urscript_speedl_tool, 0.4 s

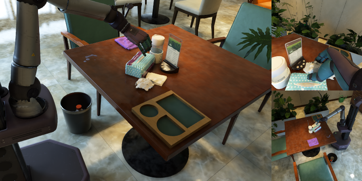R 90 500 1006, 46 85 26, 72 -18 -67, 34, tips 21 5 126, 21 53 124, 4 53 123, -12 50 117, -34 71 113. Base. Camera 1402, 4 61 79, 100 -7 0

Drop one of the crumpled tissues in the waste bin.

speedl(in_tool([-0.013, -0.239, -0.046, 0.11, -0.02, -0.14]), a=5)
rq_move(205)
set_thumb([0.000, 0.000, 0.000])
set_index([0.000, 0.000, 0.000])
set_middle([0.000, 0.000, 0.000])
set_ring([0.000, 0.000, 0.000])
set_little([0.000, 0.000, 0.000])
set_base([0.000, 0.000, 0.000])
